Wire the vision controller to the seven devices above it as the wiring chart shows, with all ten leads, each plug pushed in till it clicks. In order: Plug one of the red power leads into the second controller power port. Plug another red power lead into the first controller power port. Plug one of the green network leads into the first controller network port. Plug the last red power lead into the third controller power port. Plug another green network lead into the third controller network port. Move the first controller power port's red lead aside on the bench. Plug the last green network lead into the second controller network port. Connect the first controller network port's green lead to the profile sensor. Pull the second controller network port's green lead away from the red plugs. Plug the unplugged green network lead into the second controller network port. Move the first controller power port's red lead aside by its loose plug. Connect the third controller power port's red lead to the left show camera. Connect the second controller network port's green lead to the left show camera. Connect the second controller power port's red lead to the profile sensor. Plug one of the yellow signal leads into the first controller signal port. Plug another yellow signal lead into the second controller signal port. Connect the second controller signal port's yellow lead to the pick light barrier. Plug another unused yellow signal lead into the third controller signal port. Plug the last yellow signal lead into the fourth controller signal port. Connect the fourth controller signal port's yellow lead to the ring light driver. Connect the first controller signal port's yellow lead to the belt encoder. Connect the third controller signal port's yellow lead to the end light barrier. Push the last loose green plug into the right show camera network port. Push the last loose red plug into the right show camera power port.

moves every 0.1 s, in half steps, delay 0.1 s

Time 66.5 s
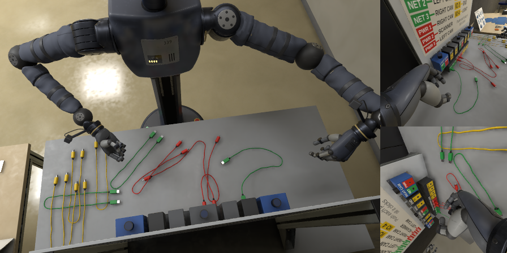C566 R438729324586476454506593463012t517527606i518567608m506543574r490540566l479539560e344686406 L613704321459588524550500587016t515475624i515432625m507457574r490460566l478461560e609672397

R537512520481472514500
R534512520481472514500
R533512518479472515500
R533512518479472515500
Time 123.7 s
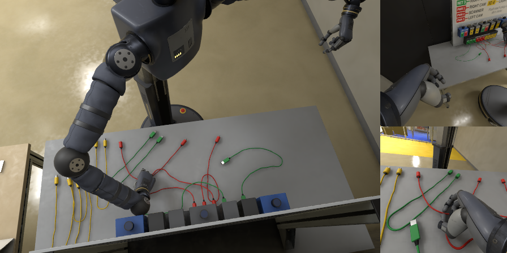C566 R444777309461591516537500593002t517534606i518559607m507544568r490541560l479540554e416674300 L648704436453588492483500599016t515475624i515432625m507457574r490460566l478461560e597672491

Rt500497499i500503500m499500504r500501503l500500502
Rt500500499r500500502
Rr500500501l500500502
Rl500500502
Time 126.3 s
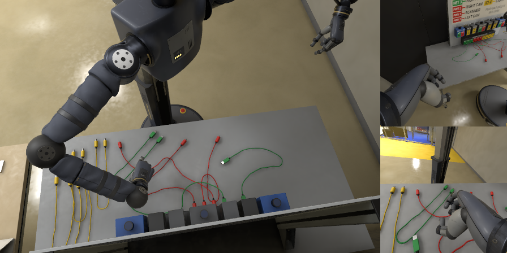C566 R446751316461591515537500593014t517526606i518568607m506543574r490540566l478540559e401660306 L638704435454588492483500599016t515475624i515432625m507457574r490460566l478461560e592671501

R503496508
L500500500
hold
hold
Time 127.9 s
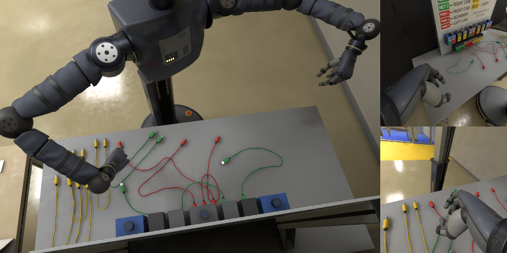C566 R416750330467591526562500578014t517526606i518568607m506543574r490540566l478540559e366660335 L633704386453588506512500599016t515475624i515432625m507457574r490460566l478461560e609671460

B500500422
B500500421
L499500498 B500500421
B500500422
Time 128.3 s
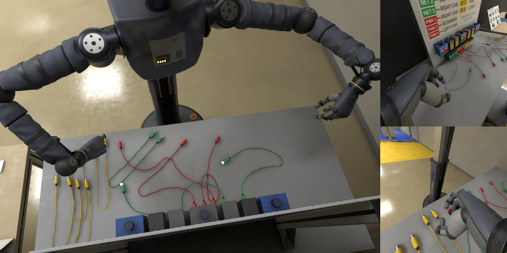C566 R394750347475591534580500560014t517526606i518568607m506543574r490540566l478540559e347660364 L619704349456588517535500594016t515475624i515432625m507457574r490460566l478461560e613671426

B500500424
B500500428
L500498503 B500500433
B500500439
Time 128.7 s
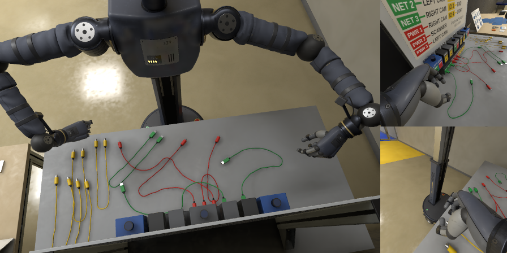C566 R380750364482591538590500543014t517526606i518568607m506543574r490540566l478540559e338660387 L600704321460588526554500584016t515475624i515432625m507457574r490460566l478461560e611671402

B500500446
L503500500 B500500454
B500500462
R502500499 L503500500 B500500471
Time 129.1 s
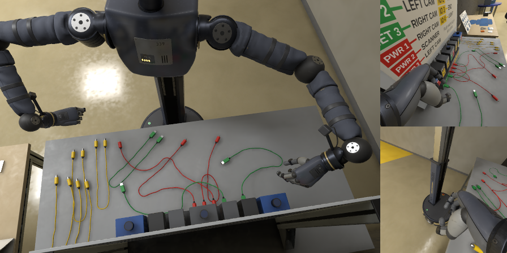C566 R370750383489591541597500526014t517526606i518568607m506543574r490540566l478540559e333660414 L578704299466588533568500573016t515475624i515432625m507457574r490460566l478461560e603671375

B500500480
R502500499500498500500 L502500503 B500500490
hold
hold
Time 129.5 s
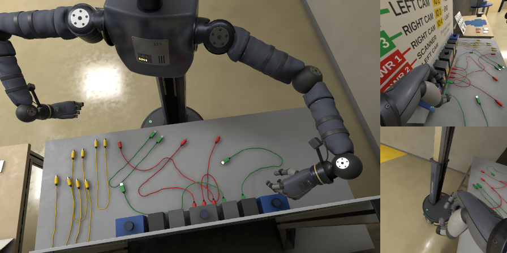C566 R368750388491591541598500521014t517526606i518568607m506543574r490540566l478540559e333660419 L572704294467588534572500569016t515475624i515432625m507457574r490460566l478461560e601671370

hold
hold
L500500500
hold
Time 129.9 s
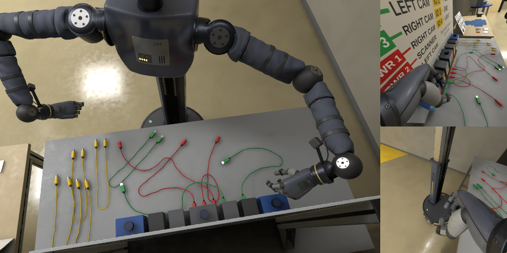C566 R368750388491591541598500521014t517526606i518568607m506543574r490540566l478540559e333660419 L572704295467588534572500570016t515475624i515432625m507457574r490460566l478461560e601671371

hold
R507492490497502500500 L492510503500494497500i500502500
R515486479494502495500 L485520503502486493500t501495499i501506499m500500499r500500499l500500499
R516484478485506489500 L484522505502478489500t500500501i500501500m499499500r500499500l501500500
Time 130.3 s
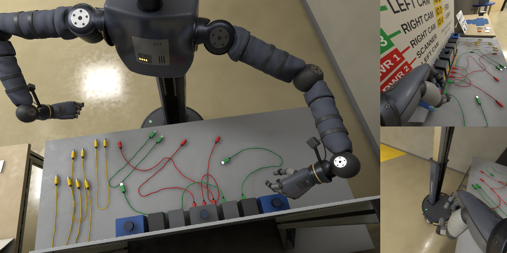C566 R369748385493592539598499521014t517526606i518568607m506543574r490540566l478540559e333660419 L571706295468589533568497573013t515474624i515434625m507457574r490460566l478461559e603670373

R513484481474512484500 L482520506501470484500t500500501r500500501
R513482481470514482500 L479522508500468483500r500500501
R515480479470514482500 L475524511497466482500
R516476474471514484500 L473524507494466482500
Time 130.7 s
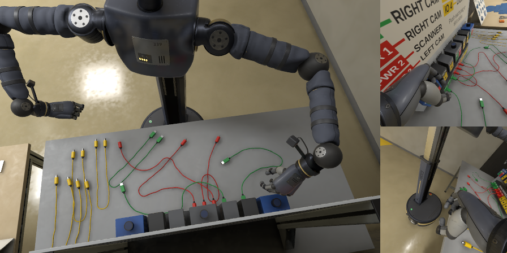C566 R373745380507598519599490512014t517526606i518568607m506543574r490540566l478540559e333656426 L566711296472592526548490587014t515474625i515433626m506456574r490460566l479461560e606662381

R516474471471516484500 L471524504491468484500
R515472469470516482500 L466526505487468485500t500500499
R515470469471516484500 L463522507482470486500
R515468469472518486500 L457518509478474487500
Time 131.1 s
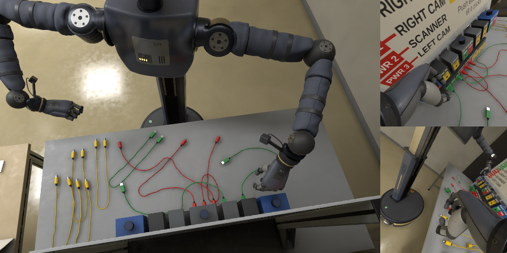C566 R377739373519598498598481505014t517526606i518568607m506543574r490540566l478540559e334653432 L560717297478597513527493596014t515474624i515433626m506456574r490460566l479461560e608657386

R514466468471520487500 L451514508473476490500
R511464467471520487500 L446510505470480492500
R510464466473520487500 L442508503466486495500
R510464466473520487500 L435504503464492499500
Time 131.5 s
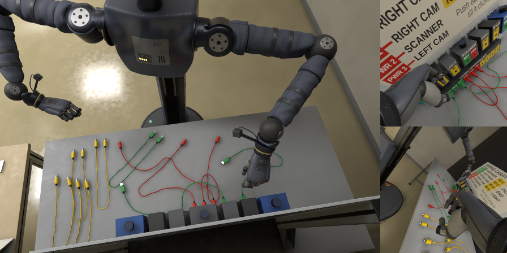C566 R380731365526593474596472496014t517526606i518568607m506543574r490540566l478540559e336650439 L549719297485598490512512599014t515474624i515433626m506456574r490460566l479461560e608654388

R507462465473522487500e510506535 L429500505464498502500
R504458465475524489500e512506536 L424496504464504504500
R501458464475526489500 L420496506463510507500
R500458463476526491500 L419494507464516509500
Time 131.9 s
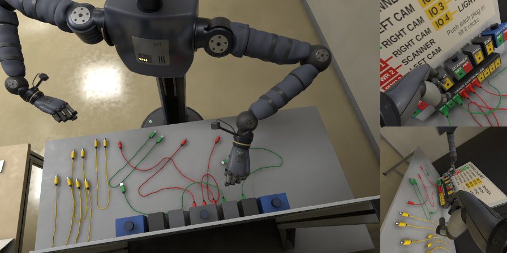C566 R381721355527582449590460484014t517526606i518568607m506543574r490540566l478540559e339651447 L531719298482590461512542590014t515474624i515433626m506456574r490460566l479461560e607665384

R499456461477528492500 L418496510468520511500
R497456462479530491500 L419498512474522512500
R493458463480530490500 L419498515477526512500
R490460463483532490500 L420498516477530512500e481556494
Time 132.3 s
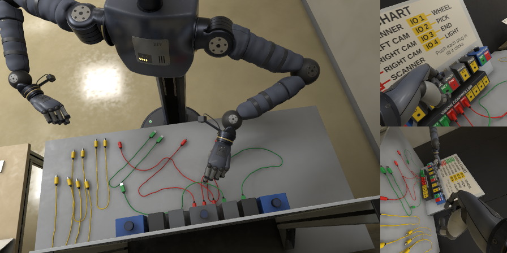C566 R380711346519571432583451472014t517526606i518568607m506543574r490540566l478540559e341654453 L512718300466578448522561576014t515474624i515433626m506456574r490460566l479461560e603679382

R489460461486534491500 L423502519481532511500
R487462462489534491500 L427504522485532511500
R487464462490534493500 L428504523488534511500
R486468461495536494500 L431506524491536511500
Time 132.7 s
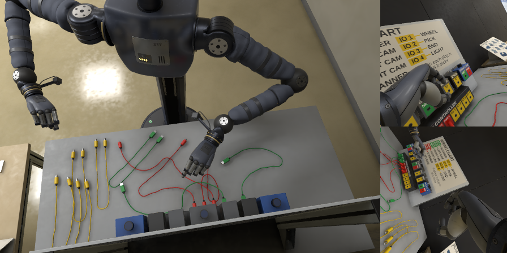C566 R376703337504564423570443457014t517526606i518568607m506543574r490540566l478540559e343660457 L494718305447568449534572561014t515474624i515433626m506456574r490460566l479461560e598691382

R483470460500536493500 L434508526493536510500
R485474459503534490500 L437512529494536509500
R486480461506534491500 L440512529498538507500
R489486461510534490500 L444514529499538506500
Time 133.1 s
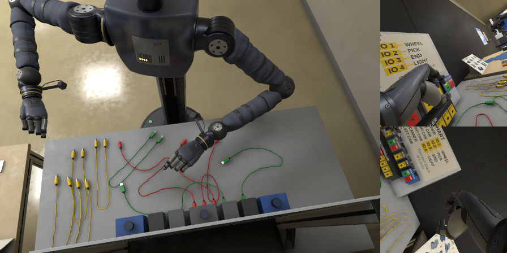C566 R373698329490565425554440441014t517526606i518568607m506543574r490540566l478540559e343666455 L481720311432563462543576549014t515474624i515433626m506456574r490460566l479461560e593701383

R490492460516530488500 L447514529500538503500e461542491
R495498459522526489500e465468429 L450516529501538502500e464532482
R498502460525524489500e464444417 L454518529503538500500
R505506459528520487500e469442411 L460520530504538499500
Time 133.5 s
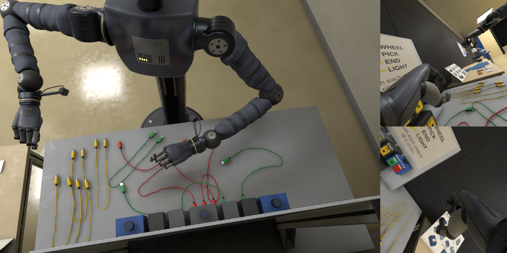C566 R371697321481576438534446423014t517526606i518568607m506543574r490540566l478540559e338667443 L469723318423561483553577535014t515474624i515433626m506456574r490460566l479461560e584710380

R510510460529516486500 L462522530506538498500
R516514461532510486500 L465522530506536495500
R520514463532504486500 L468522528507536492500
R524514465531498485500 L473524527509536491500
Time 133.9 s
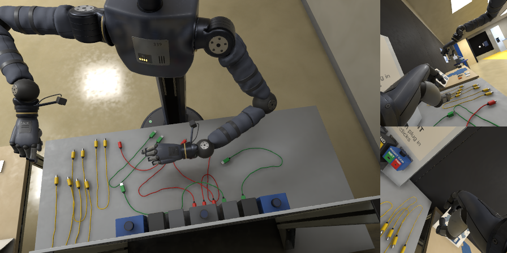C566 R374701312486592462520466408014t517526606i518568607m506543574r490540566l478540559e333654420 L460729327424564511565574520014t515474624i515433626m506456574r490460566l479461560e576713370

R528514467531496482500 L474526526507536490500
R532514469531492482500 L479526525509536489500
R534512468530486483500 L482526523509534486500
R535510470527484483500e515466432 L485526523508534484500
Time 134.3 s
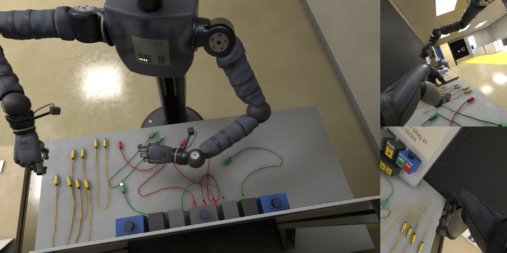C566 R380704306498598482522483404014t517526606i518568607m506543574r490540566l478540559e333649408 L456734333434568532573568507014t515474624i515433626m506456574r490460566l479461560e570712362

R536508471527482483500e517468435 L488526521508534484500
R536504474524480482500e520478439 L491526519507532482500
R537504476523478481500 L492526516507530480500
R535502477520476480500 L493526515506530478500
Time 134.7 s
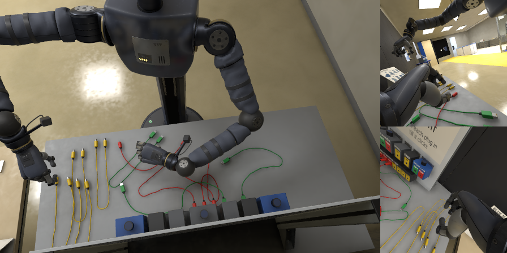C566 R389705301512599503535498406014t517526606i518568607m506543574r490540566l478540559e337642393 L454740338453573550581558492014t515474624i515433626m506456574r490460566l479461560e561711353

R535500477517474480500 L497526512506530478500
R533500478516474481500 L498526511505530476500
R530498480513472481500 L500526510504528475500
R527496483512470479500 L503526508504528475500
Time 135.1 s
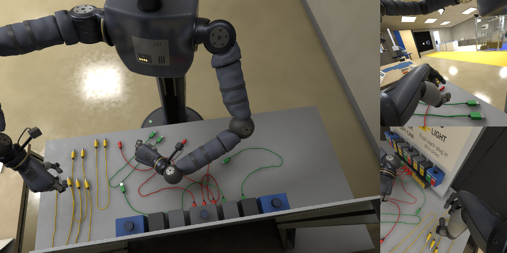C566 R397705296525594521556504417014t517526606i518568607m506543574r490540566l478540559e343646378 L455747342483576562587542473014t515474624i515433626m506456574r490460566l479461560e548707342

R525496484510472480500 L505526506504526472500
R527496483507476482500 L505524504502526472500
R527494483505480486500 L504522502502526472500
R517496490504488492500 L504520502500524470500
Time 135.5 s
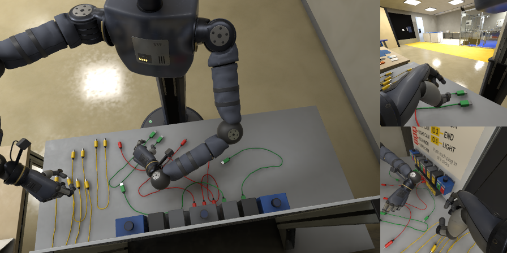C566 R403704293532589532569501428014t517526606i518568607m506543574r490540566l478540559e348650370 L457752342508576565587527458014t515474624i515433626m506456574r490460566l479461560e539705338

L506520501498522470500
L504520502498522470500
L504520505498520470500
L510530510497514480500
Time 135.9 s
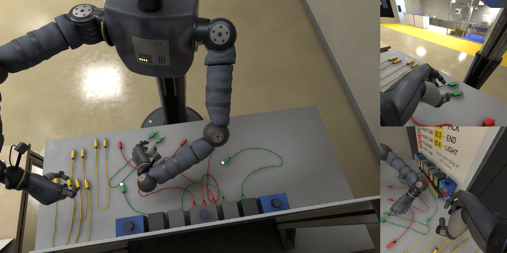C566 R404704292533588534572500430014t517526606i518568607m506543574r490540566l478540559e350651366 L459757343539570560581504442014t515474624i515433626m506456574r490460566l479461560e522701334

L517544517499508491500
L517542523
L510530520
L504516512
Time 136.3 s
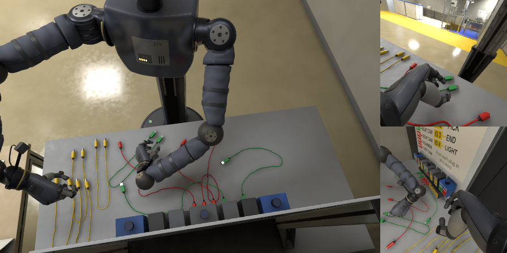C566 R404704292533588534572500430014t517526606i518568607m506543574r490540566l478540559e350651366 L462765346544568558579500439014t515474624i515433626m506456574r490460566l479461560e521703335

L499504506
hold
hold
L507508520
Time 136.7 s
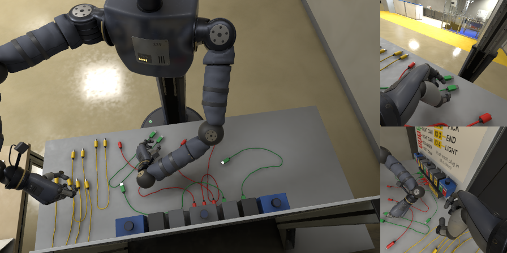C566 R404704292533588534572500430014t517526606i518568607m506543574r490540566l478540559e350651366 L462766347544568558579500439014t515474624i515433626m506456574r490460566l479461560e522704336

L510518537
L509528536499498498500
L505534524
R500500500 L501532512
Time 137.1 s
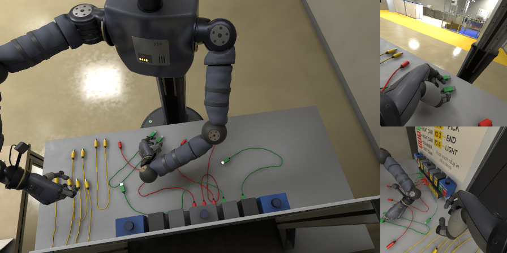C566 R404704292533588534572500430014t517526606i518568607m506543574r490540566l478540559e350651366 L464771354544568558580500440014t515474624i515433626m506456574r490460566l479461560e525707338

L500524503
hold
hold
Lt499497500i500504500
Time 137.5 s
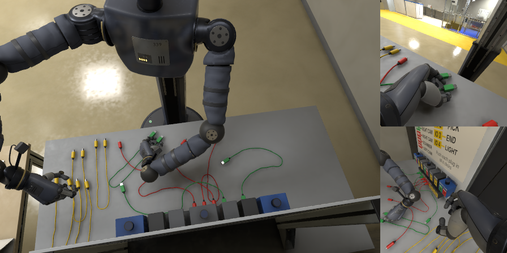C566 R404704292533588534572500430014t517526606i518568607m506543574r490540566l478540559e350651366 L463775355544568558580500440014t516474624i516433625m506456574r490460566l479461560e523708339

Lt499496500i500505500
Li500505500
Lt499496500i500506500
Li500506500
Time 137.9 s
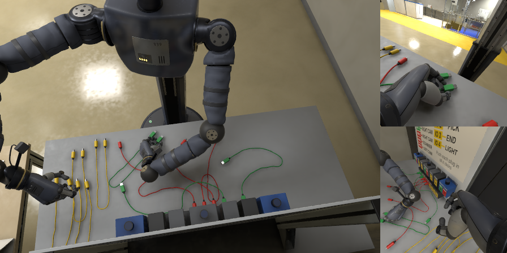C566 R404704292533588534572500430014t517526606i518568607m506543574r490540566l478540559e350651366 L463775355544568558580500440008t516470624i516438626m506456574r490460566l479461560e523708339

Lt499496500i500506500
L503504500t499498500
Lt500494498i501508497r500500499l500500499
L503504500t500488496i502513495m501500497r500500497l500500497
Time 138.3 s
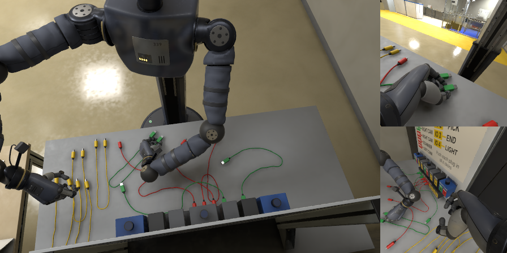C566 R404704292533588534572500430014t517526606i518568607m506543574r490540566l478540559e350651366 L463774355544568558580500440006t516469625i516441627m506456574r490460566l479461560e523708339

Lt501483494i503517493
L503502500m500500497r500500497l501500497
L503494500t500483495m500500497r500500497
L500486500i502517493m500500497r500500497l501499498
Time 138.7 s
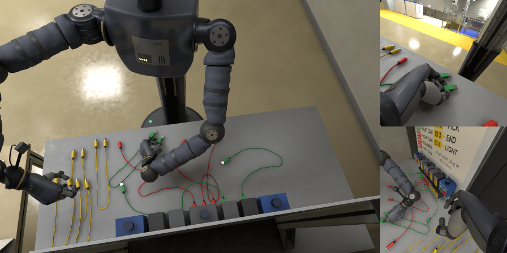C566 R404704292533588534572500430014t517526606i518568607m506543574r490540566l478540559e350651366 L464775355544568558580500440004t516468624i517443626m506456571r490460563l479461556e523708339

L500474500t500488497i501512496m500500497r500500497l500500498
L500464500t501493498i501507498m500500497r500500497l500500498
L500454500t501492498m500500497l500500498
L500452500m500500497r500499498l500499498
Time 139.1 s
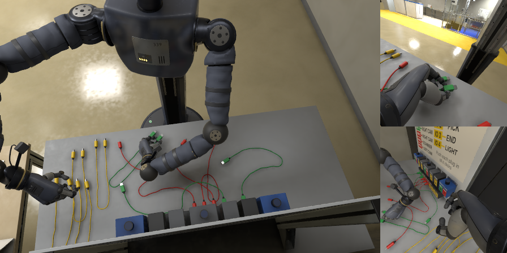C566 R404704292533588534572500430014t517526606i518568607m506543574r490540566l478540559e350651366 L464767355544568558580499440005t515468624i516442626m506456566r490460559l479460553e527706337

L500470500m500500497
hold
Lr499499499l500499499
L500500500
L502496499
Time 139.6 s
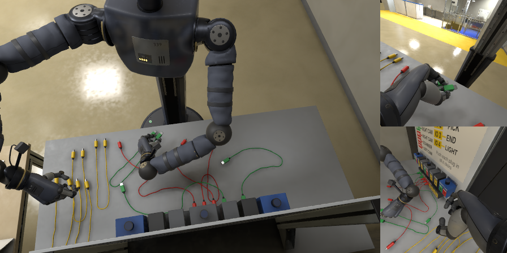C566 R404704292533588534572500430014t517526606i518568607m506543574r490540566l478540559e350651366 L464763355544568558580500440005t515469624i516442626m507456564r490459557l478459552e529704336

L508484494498502501500r500498499
L517468490497506502500
L527452486495516506500e522478486
L531442482490526510500e523470483
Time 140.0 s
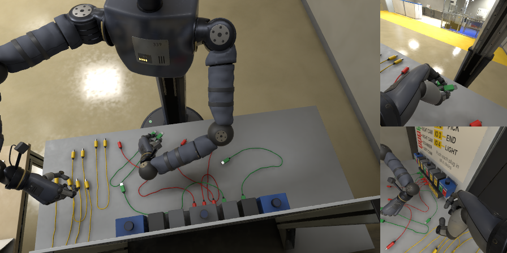C566 R404704292533588534572500430014t517526606i518568607m506543574r490540566l478540559e350651366 L466758353545570555578500437005t515469624i516442626m507456564r490457556l478459551e532701334

L529442482487530512500t502490498i502510497
L528446484488532514500t502489497i502512496
L528450484489534513500t502487496i502513495m500499499
L530450483489534513500t501485495i502515494
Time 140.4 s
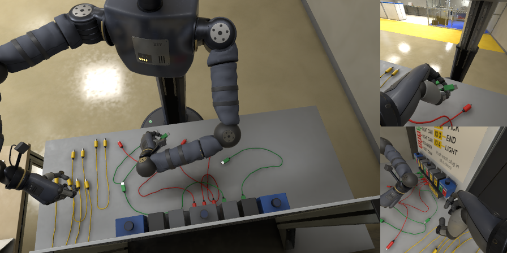C566 R404704292533588534572500430014t517526606i518568607m506543574r490540566l478540559e350651366 L473746348548579537561500421004t516468624i516442626m507456563r490457556l478459551e536693330

L530450483491534514500t502484495i503516494
L533452481493534515500t501489497i502511496r500500499
L536456478495534514500t501491498i501509497e520454483
L541458478495534514500t501493498i500508497e521432477
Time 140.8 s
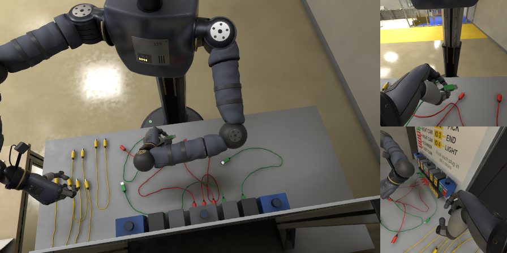C566 R404704292533588534572500430014t517526606i518568607m506543574r490540566l478540559e350651366 L480736343546587519538500408005t516468624i517442626m507455563r490457556l478459551e540685326

L544462475497536512500e519424479
L546468471498536511500t501491497e518428484
L549474469499536508500t501492498i501507498e519432489
L551476468499536508500e520436493
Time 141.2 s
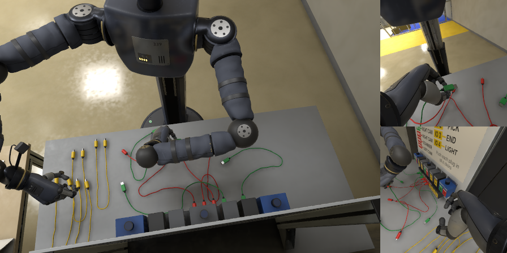C566 R404704292533588534572500430014t517526606i518568607m506543574r490540566l478540559e350651366 L490728337541591504512499401005t516469624i516442626m507455563r490457556l478459551e545669323

L552482467500536507500i501508498m500500501r500500501e516434495
L556488464501538504500e513434498
L557492463501538502500e512442499
L556496464500538500500t501491497i502510496e512452503
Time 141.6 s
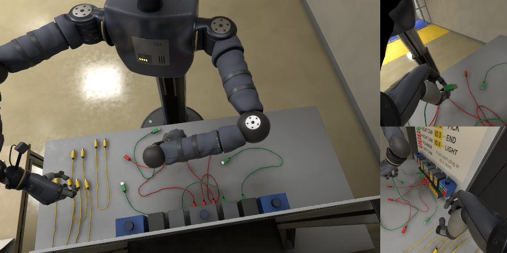C566 R404704292533588534572500430014t517526606i518568607m506543574r490540566l478540559e350651366 L500725330537593494487499401005t516468624i516442626m507455563r490457557l478459551e548658322

Re502498499 L554502465499538498500t501489497i502512496r500500499e507456502
L556504464498536494500t501487496i502513495m500500499e508464504
L556506464497536492500t501485495i502514495e511478505
L555512467497538492500t501483495i503516494
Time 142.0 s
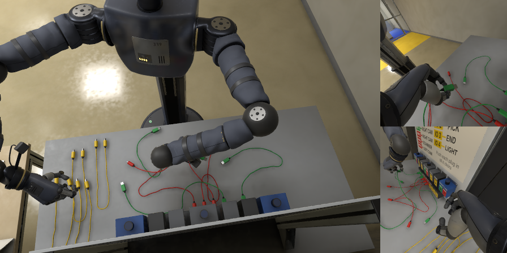C566 R404704292533588534572500430014t517526606i518568607m506543574r490540566l478540559e350651366 L514726320535592482456499410005t516468624i516443626m507455563r490457556l478459551e551648323

L551516468494538492500
L549522469491536491500i503517494
L548526470490534490500
L546530471489534488500
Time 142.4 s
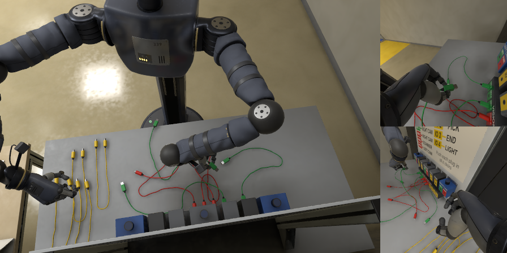C566 R404704292533588534572500430014t517526606i518568607m506543574r490540566l478540559e350651366 L524729313533589470435499424004t516468624i516442626m507455563r490457556l478459551e554647324

L544534475487534489500
L541538478486534491500e512518503
L537542480486534491500e512522503
L536544481483534490500
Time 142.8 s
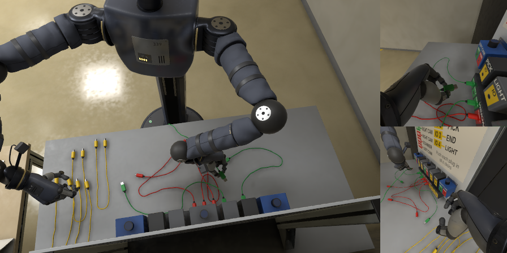C566 R404704292533588534572500430014t517526606i518568607m506543574r490540566l478540559e350650366 L535737306530582452416499447004t516468624i516443626m507455563r490457556l478459551e557651325

L534546482481534491500e511530502
Re500498500 L533546481482532493500e525544511
L535554480482532496500e536556518
L537560476482530496500e541564525
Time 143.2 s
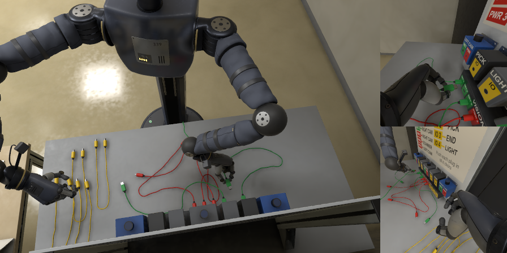C566 R404704292533588534572500430014t517526606i518568607m506543574r490540566l478540559e350651366 L542747301520573435405499470004t516468624i516443626m507455563r490457556l478459551e562660327

L532562472485520496500e528562522
L526560471492510499500
L514548475497504500500
L504532482e499526506
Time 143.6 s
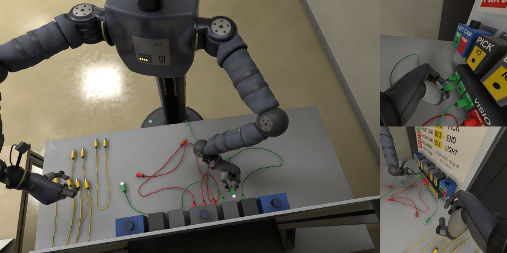C566 R405704292533588534572500430014t517526606i518568607m506543574r490540566l478540559e350651366 L548760294512567427402499483004t516468624i516443626m507455563r490457556l478459551e564671330

L499516491
L502504499t501488496i501512495
Lt501493498i501507497
hold
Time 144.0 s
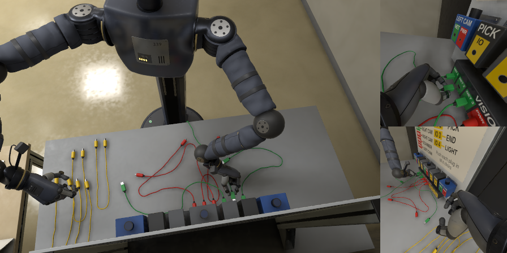C566 R404704292533588534572500430014t517526606i518568607m506543574r490540566l478540559e350651366 L548764292512567427401499483005t516468624i516442626m507455563r490457556l478459551e564673331

L500500500m500500501
hold
hold
hold
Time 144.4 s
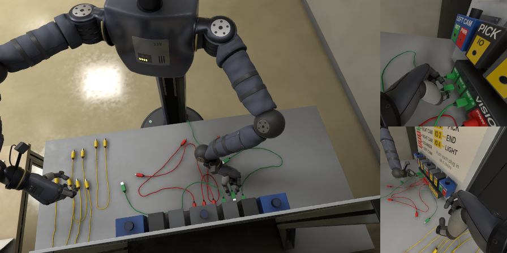C566 R404704292533588534572500430014t517526606i518568607m506543574r490540566l478540559e350651366 L548764292512567427401499483005t516468624i516442625m507455563r490457556l478459551e564673331

hold
hold
L500500497506506501500
L501500494508510501500e519494509
